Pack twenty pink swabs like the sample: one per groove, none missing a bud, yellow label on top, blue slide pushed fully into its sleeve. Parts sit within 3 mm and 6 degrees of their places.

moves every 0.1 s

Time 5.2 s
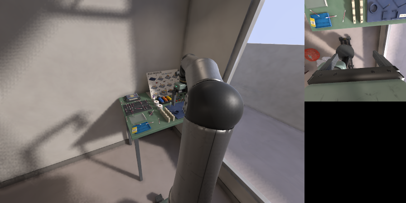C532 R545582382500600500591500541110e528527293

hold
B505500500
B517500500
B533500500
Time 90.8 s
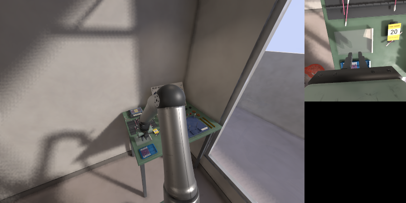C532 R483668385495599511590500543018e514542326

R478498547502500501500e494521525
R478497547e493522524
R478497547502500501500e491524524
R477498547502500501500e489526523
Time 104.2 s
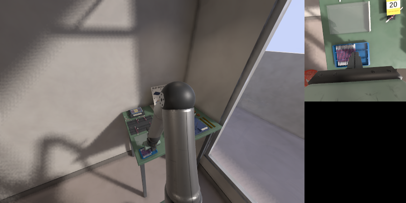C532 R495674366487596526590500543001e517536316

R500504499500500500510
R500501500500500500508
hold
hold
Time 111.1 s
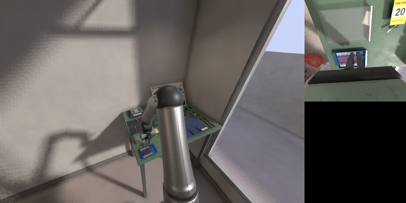C532 R492670375504600491590500544018e514543327

R487488532502501501500
R484492541503501501500
R482495545503501501500
R482497546503501501500
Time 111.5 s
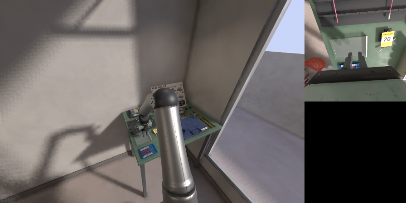C532 R485667393502600495591500542018e511548332

R482497546503501501500
R481496546503501501500
R481497546503501502500
R482497546503501502500
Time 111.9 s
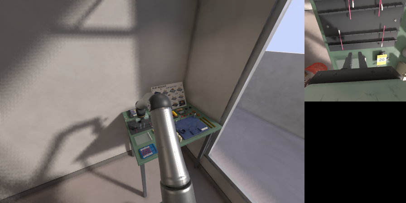C532 R477665414500600499591500541018e507558342

R482497546503501501500
R481497546504501501500
R482498545504501501500
R483499544503501501500
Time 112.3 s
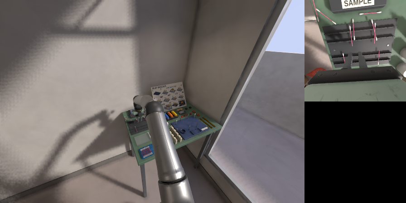C532 R469664434499600503592500539018e502574351

R483501541503501502500
R487502532
R491502523502500501500
R495501512
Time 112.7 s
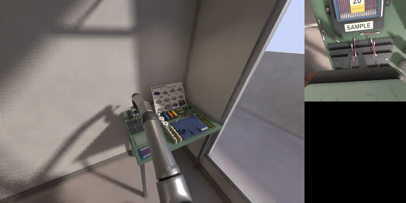C532 R464665446497600505592500539018e497595358

R498500504
hold
hold
R500510501500500500497
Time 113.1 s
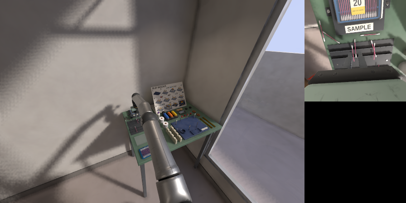C532 R463665446497600506592500539018e496596358

R501519501
R500521501
R500515501
R500509500
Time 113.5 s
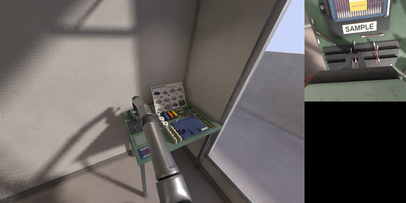C532 R464673447497600506592500539015e496601359

R500503500
hold
R500500500500500500485
hold
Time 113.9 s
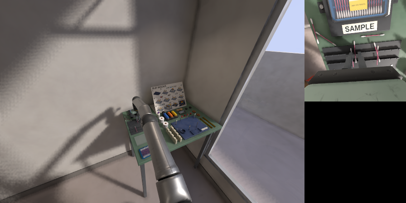C532 R464674447497600506592500539003e496601359

hold
hold
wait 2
R501490497501500500500
R503482493
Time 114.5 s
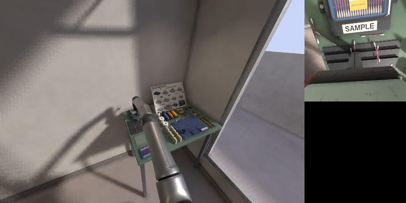C532 R464672446497600506592500539001e496598358

R507483484502500501500
R510492476503499501500e518445485
R513494469504499501500
R517497462504499502500
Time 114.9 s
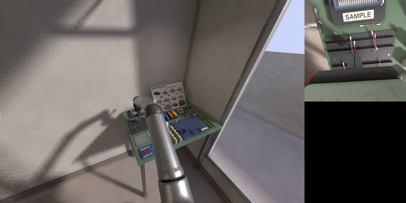C532 R468667437496599511592499539001e503576352

R519500455504499502500
R521501451505499502500
R521502450505499503500
R521502451504499503500
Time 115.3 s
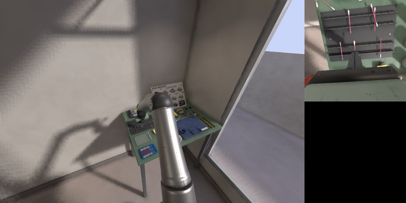C532 R477667416492598519591500541001e510555339

R521503451504499502500
R521503451505499502500
R521502451505499502500
R521502452504499502500
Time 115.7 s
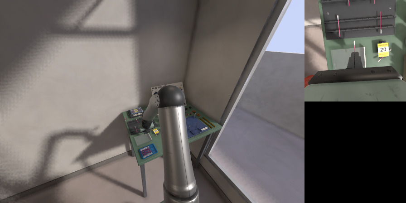C532 R486668395488596527591500542001e516542326

R520502452504499502500
R520503455505499502500
R518504459504499502500
R514504467503499502500
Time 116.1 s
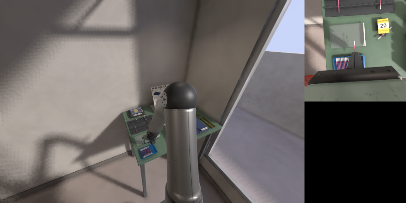C532 R494669376484593534590499543001e520535315

R510503477
R505502488
R501501497500500500500
hold
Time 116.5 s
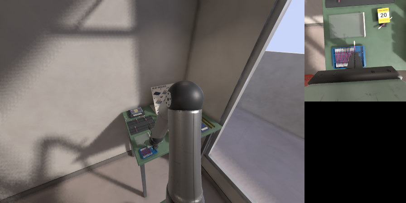C532 R497670369483592535590500544001e522534313

hold
R502504493
R505508486
R504511488
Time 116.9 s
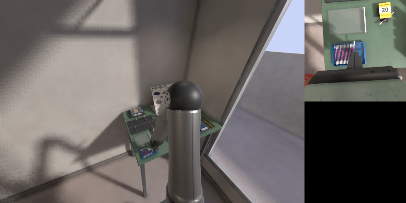C532 R498672366483592535590500544001e521534313

R502511494
R501509498
R500505499500500500510
R500501500500500500508
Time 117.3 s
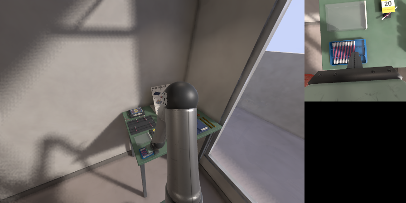C532 R499675365483592535590500544009e520536316

hold
hold
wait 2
R499491501
R497483504500499500511
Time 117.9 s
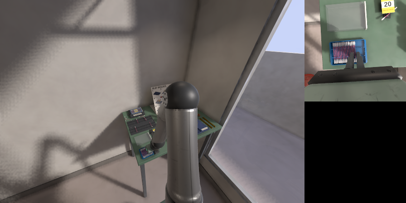C532 R498674365483592535590500544007e521535314

R488484517500495500500
R479490531501492501500
R474495538501490501500
R472498541501489500500
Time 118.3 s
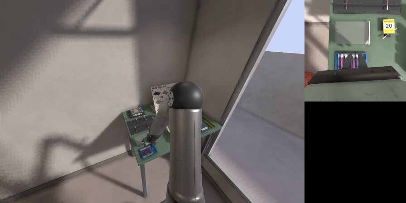C532 R491668376479592534585500553018e524536317

R471499542501489500500
R471499542501488501500
R472499542501489501500
R472499542501489501500
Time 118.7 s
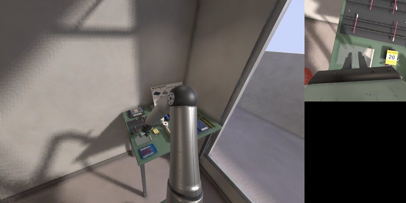C532 R478668395473591531574500567018e526545329

R471499541501489501500
R472499542501489501500
R471499542501489501500
R471499542501489501500
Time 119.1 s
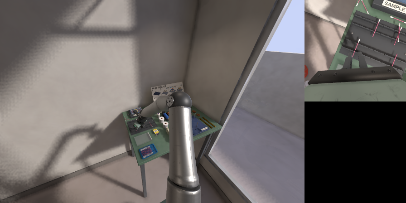C532 R465668413467591526562500579018e528557342

R472499542501489501500
R472499542501489502500
R471499542501489502500
R471499542501489501500
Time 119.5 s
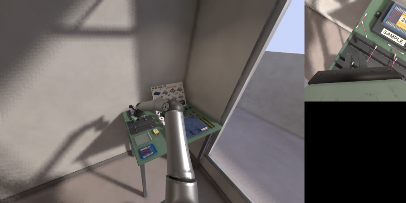C532 R453667432461590520547500588018e524575354

R472501540501490501500
R475502537501491501500
R481502530501493501500
R486502522501496501500
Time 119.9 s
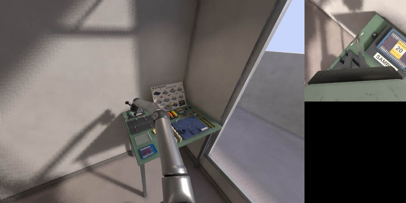C532 R442668447458590514534501594018e511597362

R494500512
R498500504501500500500
hold
R500499501
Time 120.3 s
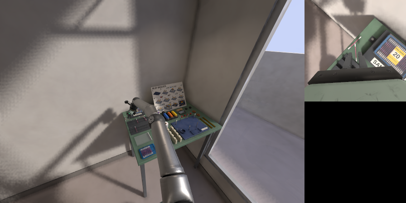C532 R440669450457589515532500595018e506602362

hold
R500501500500500500497
R499510501501500502500
R497519502501500503500
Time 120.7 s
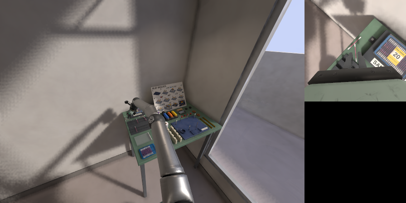C532 R440670450456589515533500595015e507603362

R496520502
R494515502
R496508501
hold
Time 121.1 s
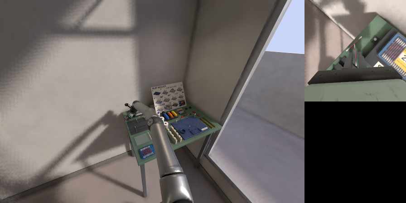C532 R438677451455588515532500595015e505608363

hold
R500500501
R500500501500500500485
hold
hold
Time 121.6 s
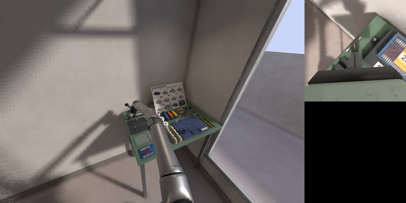C532 R438677451455588515533500595001e505608363

hold
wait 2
R504490497500501500500
R508482493500502500500
R516482484500505500500e532459496
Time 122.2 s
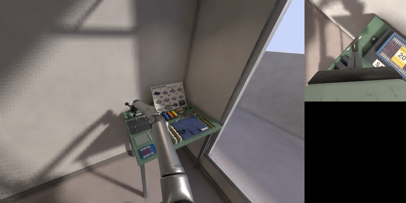C532 R440673450455588516534500594001e509602363

R521489474500508500500e540450491
R526492465500510500500e538446485
R529496459499511499500
R531500457499512499500
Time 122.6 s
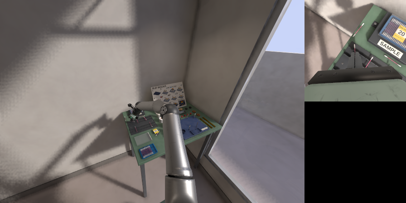C532 R451669436458588523548499588001e524579356

R531501456499512500500
R531500455499512500500
R531500456499512499500
R531500456499512499500
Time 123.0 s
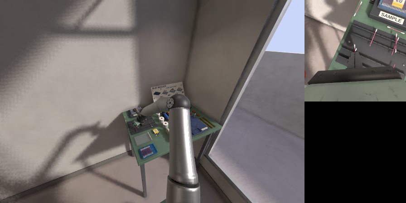C532 R465668417464588531564499577001e529559344

R531500456499512499500
R531500457499512500500
R530500457499512500500
R531500457499512499500
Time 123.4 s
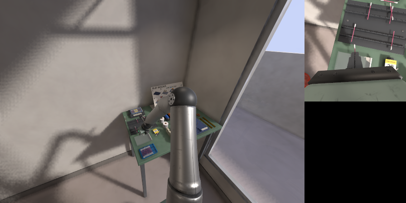C532 R479668398470588536577500564001e527545330

R531500457499512499500
R530501458499512499500
R529502460499511500500
R524503467499509500500
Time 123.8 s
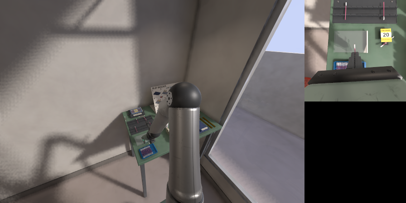C532 R492668379477589540587500549001e524536318

R519503476499506499500
R510503486499503499500
hold
hold
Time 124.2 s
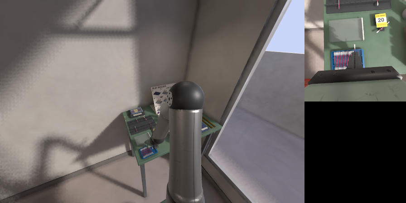C532 R497669372480589541590500543001e523534314

R499500500500500500500
hold
hold
R502502495501500500500
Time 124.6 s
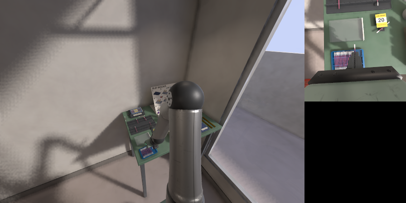C532 R497669372480589541590500543001e523534314

R504506488502500501500
R504510488502500501500
R503512492501500501500
R501510496
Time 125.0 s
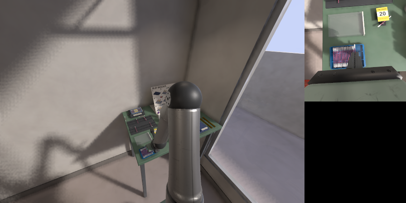C532 R498673368479588543590500543001e523536316

R501505499500500500510
R500502500500500500508
hold
hold
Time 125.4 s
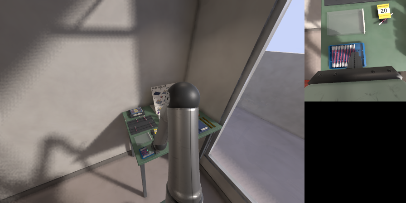C532 R499675367479588543590500543001e522537318

hold
hold
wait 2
R499491501
R496483504500500500511
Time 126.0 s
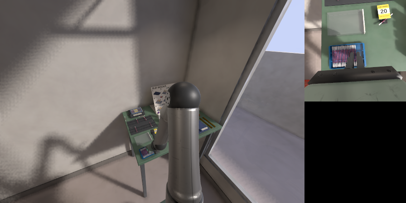C532 R498673368479588543590500543007e523536316

R486484516500501499500
R475490530499501499500
R468495538498501500500
R468498540499502500500
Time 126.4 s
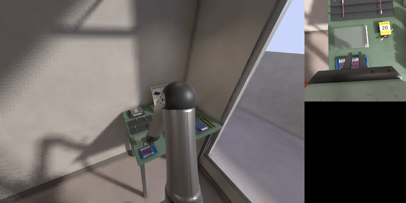C532 R489668379480589542591500542018e517536316

R467499541499501499500
R466499541499501499500
R468499541499502500500
R467499541499502500500
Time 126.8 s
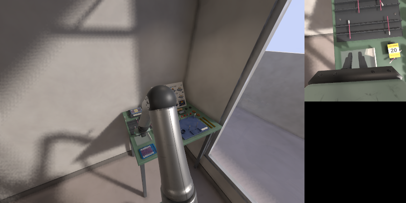C532 R474668397482590541592500540018e506542324

R467499541499501499500
R467499541499501499500
R467499541
R467499541499501500500
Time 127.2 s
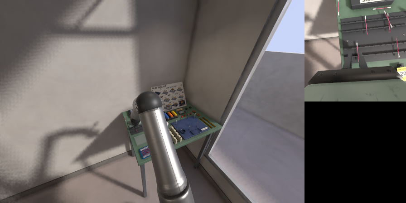C532 R460667415484591539592500539018e495552332

R467499541499502500500
R467499541
R467499541500501499500
R467500541499502499500
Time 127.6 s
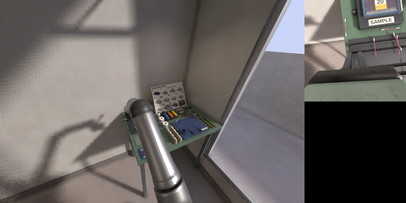C532 R445667433485591538593500537018e486567341

R468501540
R470501537500501500500
R476501530
R483502522
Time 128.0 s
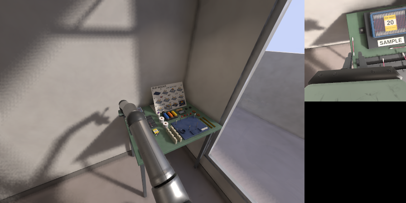C532 R433668448487592536594499535018e480590349

R492500512
R497500504
R499498501500500501500
hold
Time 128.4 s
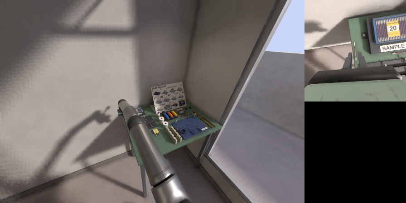C532 R430668451486592537594500535018e479596351

hold
R500511501500500500497
R499520503
R498522504
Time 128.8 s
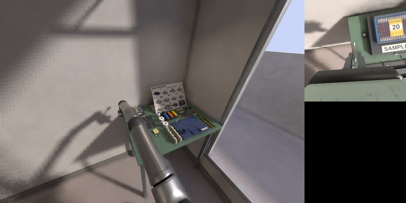C532 R430673452486592536594500535015e479600352

R498514504
R499508503
hold
hold
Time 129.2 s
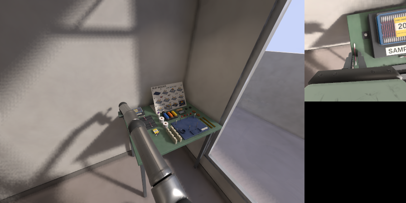C532 R429677453486592536594500535015e478606353

hold
hold
R500500500
R500500500500500500485
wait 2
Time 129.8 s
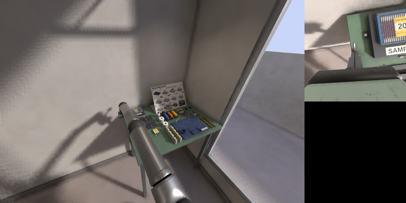C532 R429677453486592536594500535001e478606353

hold
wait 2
R502490497
R505482492
R512481484
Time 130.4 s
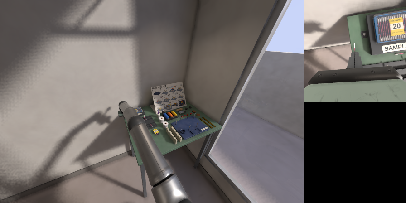C532 R431672451486592537594500535001e479598352

R520488475500499500500
R527491468
R532496463500499500500
R534500461499499499500
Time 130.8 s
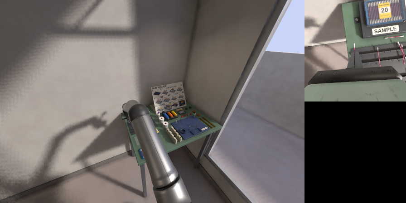C532 R443669437485592537593500536001e484573344

R534500460499498499500
R534500460
R535501460499499500500
R533501460499499500500
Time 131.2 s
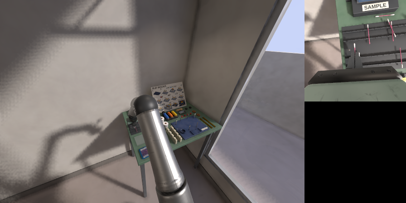C532 R458669419485592537592500538001e493557336

R534500461499499499500
R534500461499498499500
R533500461
R534499461500499500500
